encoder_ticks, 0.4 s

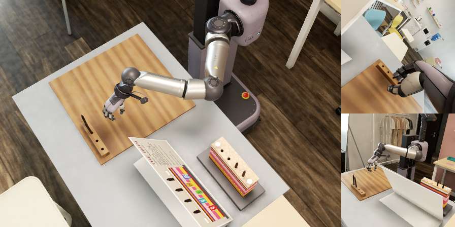R joints 95 39 -103 96 111 -74 -47, 94 -674 185, 0 1 -100, -1 -100 -1, 24, tips 13 21 105, 18 58 106, 3 57 105, -11 58 102. Torso joints 734. Base. Camera 794 -878 1576, -37 24 -90, 58 81 -2
3130,2489,870,3142,3311,1207,1514,24,13,21,105,18,58,106,3,57,105,-11,58,102,734,0,0,2048

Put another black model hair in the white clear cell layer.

3164,2758,856,2766,3322,1271,1618,24,13,21,105,18,58,106,3,57,105,-11,58,102,735,0,0,2048
